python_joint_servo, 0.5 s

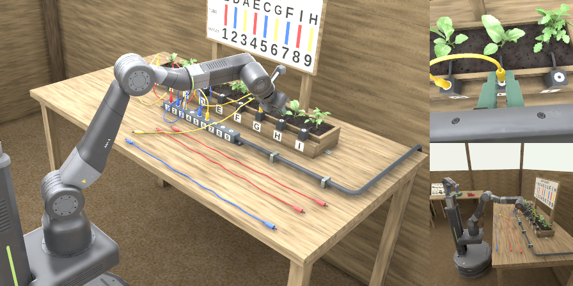R joints 21 41 44 19 55 -27, 759 -278 127, 70 1 -72, 1 -100 0, 10. Torso joints 187. Base. Camera -504 -1163 866, 63 59 -50, 70 -71 4
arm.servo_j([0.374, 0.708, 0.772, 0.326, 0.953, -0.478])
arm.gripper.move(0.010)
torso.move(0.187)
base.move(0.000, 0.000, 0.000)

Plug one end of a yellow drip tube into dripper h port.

arm.servo_j([0.374, 0.714, 0.814, 0.338, 0.907, -0.497])
arm.gripper.move(0.000)
